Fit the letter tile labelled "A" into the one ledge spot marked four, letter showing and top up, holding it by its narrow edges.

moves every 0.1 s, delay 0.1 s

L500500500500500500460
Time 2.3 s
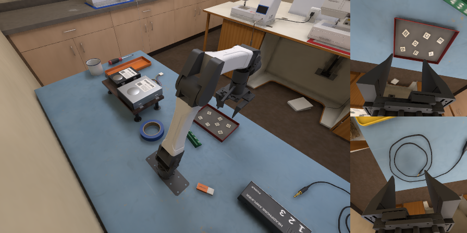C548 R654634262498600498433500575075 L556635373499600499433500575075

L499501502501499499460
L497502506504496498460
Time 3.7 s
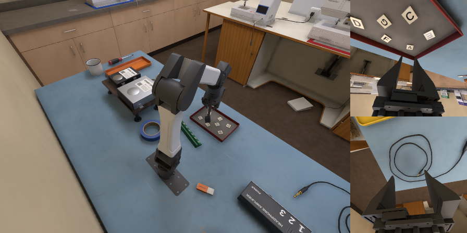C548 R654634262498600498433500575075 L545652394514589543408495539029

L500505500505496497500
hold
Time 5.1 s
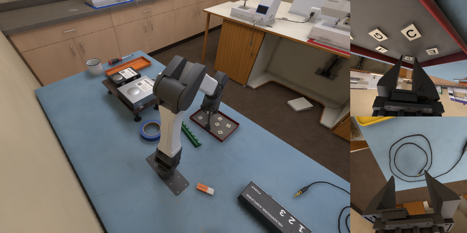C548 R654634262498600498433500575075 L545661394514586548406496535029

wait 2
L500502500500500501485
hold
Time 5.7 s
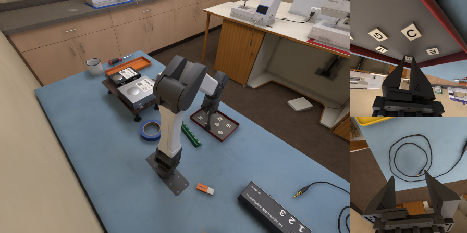C548 R654634262498600498433500575075 L545661394514586549406495535017

L499500499
L500497498498501501500
L499492498495503503500
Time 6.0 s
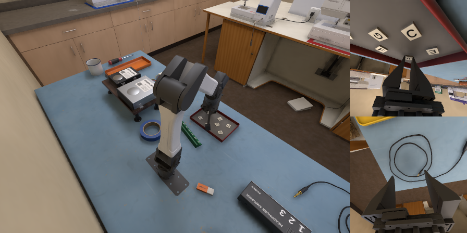C548 R654634262498600498433500575075 L545661394514586549406496534017

L498486500492505505500
L495480499490507507500
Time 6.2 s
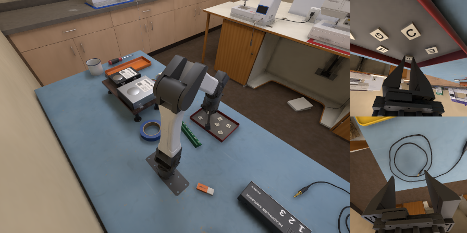C548 R654634262498600498433500575075 L545660394513588546407495536017

L490476494488508509500
L484476486487509511500
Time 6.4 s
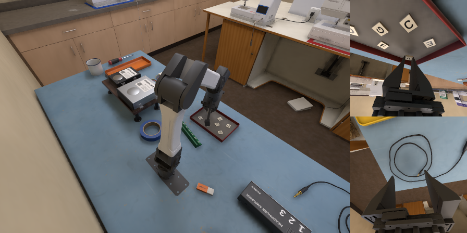C548 R654634262498600498433500575075 L544656394511591540409494540017

L479478479487510511500
L474482473487510510500
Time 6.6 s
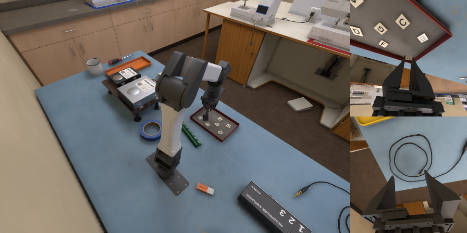C548 R654634262498600498433500575075 L540650390505596529413490548017

L470488470487510510500
L470491472487510510500
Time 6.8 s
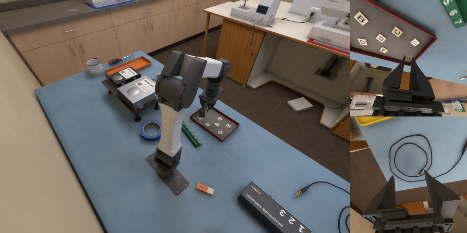C548 R654634262498600498433500575075 L535647384500598519417489555017

L471493474487510511500
L472495475487509511500
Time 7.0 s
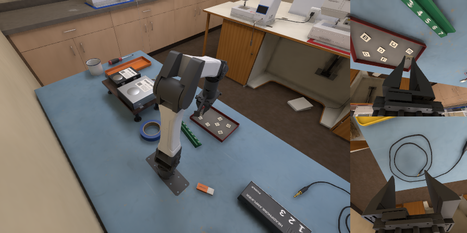C548 R654634262498600498433500575075 L529646379494599511422489561017

L474497476487510511500
L478500478487510511500
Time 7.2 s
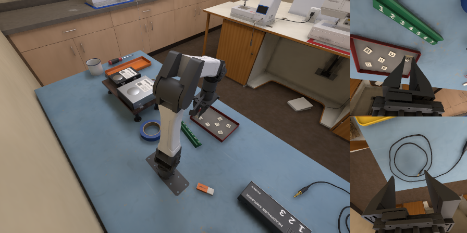C548 R654634262498600498433500575075 L524645374487599502427489567017

L481501481486510511500
L484502484486510511500
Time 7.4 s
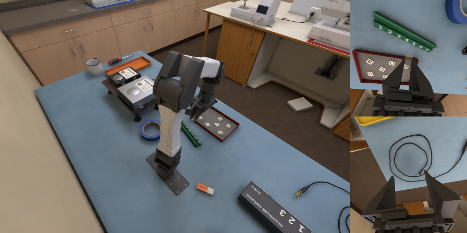C548 R654634262498600498433500575075 L520645370480598495432490573017

L487503487487511511500
L489503490487511511500
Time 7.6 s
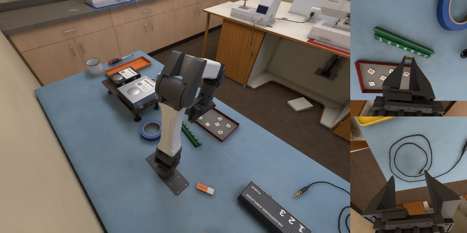C548 R654634262498600498433500575075 L517645367472595487438492578017

L492503493487510511500
L495503496489508510500
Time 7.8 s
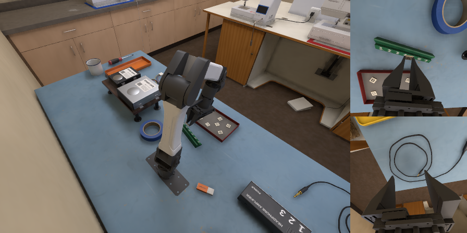C548 R654634262498600498433500575075 L515646365464591481444495583017

L498503498492507507500
L499503499495504504500
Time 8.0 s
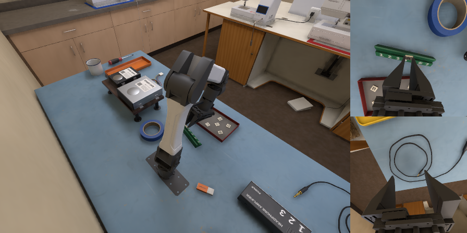C548 R654634262498600498433500575075 L514646364458588477448498585017

L500501500498502502500
hold
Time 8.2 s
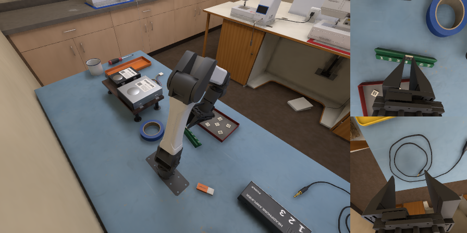C548 R654634262498600498433500575075 L514647364455586475451499587017

hold
hold
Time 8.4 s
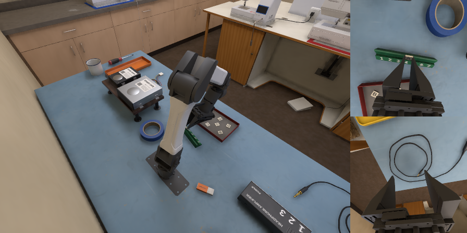C548 R654634262498600498433500575075 L514647364455586475451499587017

hold
L500505500
L499510500500500502500
L500513500
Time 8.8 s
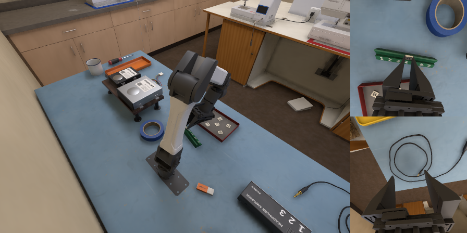C548 R654634262498600498433500575075 L514647364455586475451499587017

L501514500499501503500
L502512501
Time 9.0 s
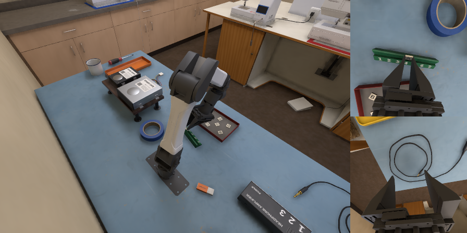C548 R654634262498600498433500575075 L514650364453585475451499587017

L502509502
L502506501500500501500
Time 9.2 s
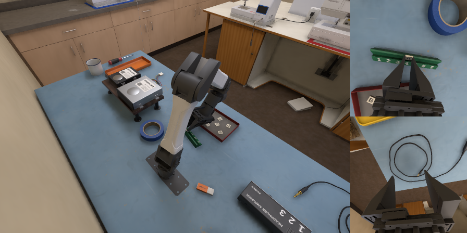C548 R654634262498600498433500575075 L514652364452584475452499588017

L502504501
hold
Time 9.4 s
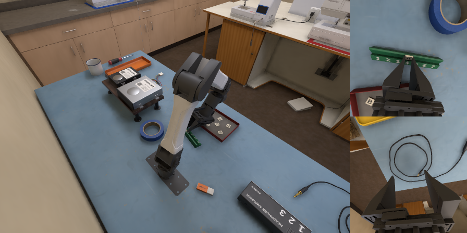C548 R654634262498600498433500575075 L514653364452584475452499588017

hold
hold
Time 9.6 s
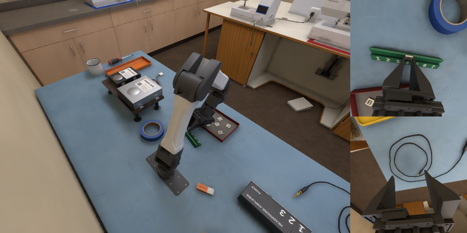C548 R654634262498600498433500575075 L514653364451584475452498588017

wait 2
L501503501500500500510
L501503501500500500508
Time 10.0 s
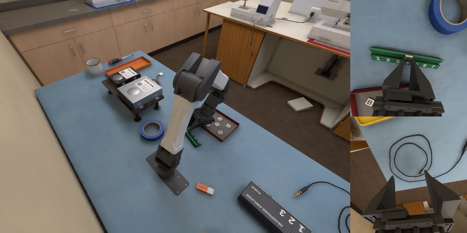C548 R654634262498600498433500575075 L514653364451583474452499587026

hold
L502502501
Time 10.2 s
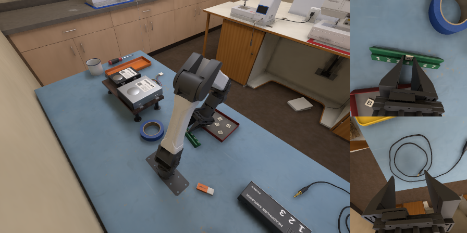C548 R654634262498600498433500575075 L514653364451583474452499588025

L503500501
L503495501
L506487502501500498540
